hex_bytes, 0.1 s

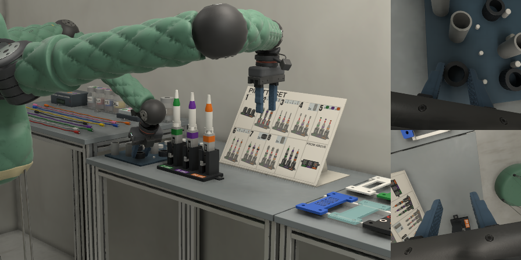R 203 317 1836, 0 100 0, -71 0 -70, 46. L -200 559 2265, -27 82 51, 88 0 48, 37. Camera 591, 0 20 98, 100 0 0

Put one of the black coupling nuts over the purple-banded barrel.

8018008008008008009528867FE744800800800FF5
